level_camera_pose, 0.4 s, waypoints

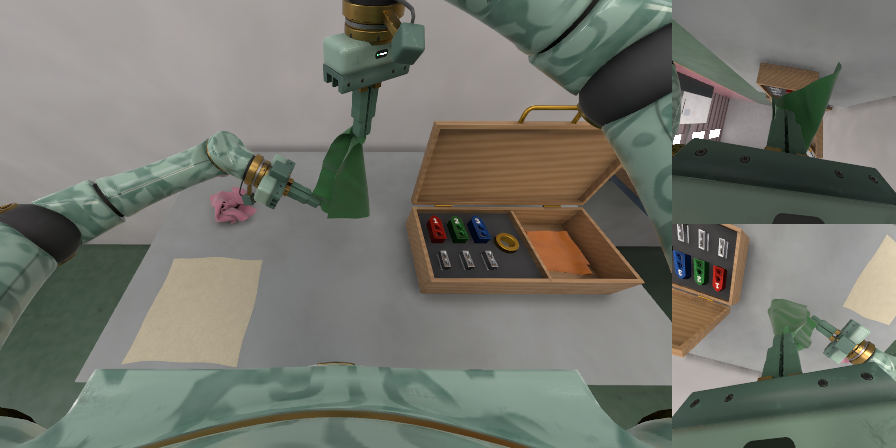R 43 206 344, 1 100 1, -85 1 -53, 2. L -50 392 347, 86 49 -16, 18 0 98, 2. Base. Head 0 54. Camera 592, 0 81 58, 100 0 0
R511552336501600501415501447002 L487598337586549484518500598002 B500500500 E500500

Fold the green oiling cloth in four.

R513554340501600501421501439000 L480594341575565490514500599000 E499500
